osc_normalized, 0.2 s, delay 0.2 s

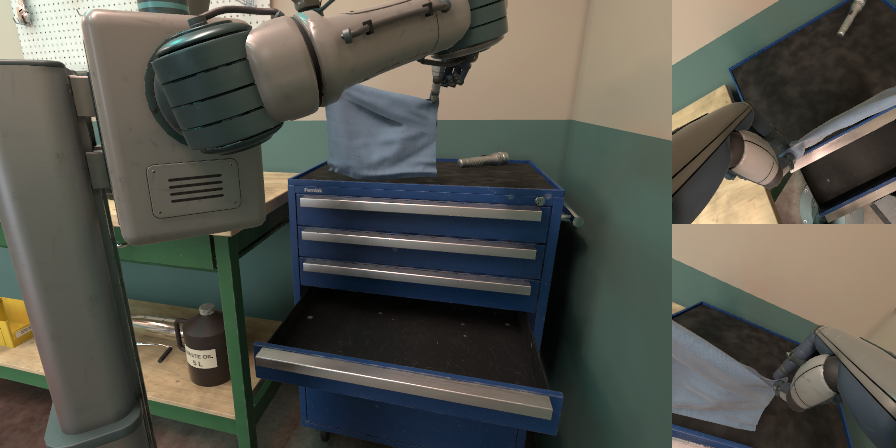R 642 165 606, -3 33 -94, 77 60 19, 0, tips 13 42 121, 20 53 120, 7 33 70, -8 28 64, -17 31 56. L 450 342 652, -16 -50 -85, -59 -64 49, 0, tips 16 -44 120, 17 -58 122, 7 -33 70, -8 -29 64, -17 -31 56. Camera -15 -597 606, 43 85 -30, 89 -46 -2

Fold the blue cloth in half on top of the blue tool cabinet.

[-0.062, -0.085, 0.026, -0.040, 0.027, 0.030, 1.00, 0.000, 0.000, 0.000, 0.000, 0.000, 0.000, 0.000, 0.000, 0.000, 0.000, 0.000, 0.000, 0.000, 0.000, 0.000, -0.072, -0.083, 0.027, -0.019, 0.148, -0.159, 1.00, 0.000, 0.000, 0.000, 0.000, 0.000, 0.000, 0.000, 0.000, 0.000, 0.000, 0.000, 0.000, 0.000, 0.000, 0.000]
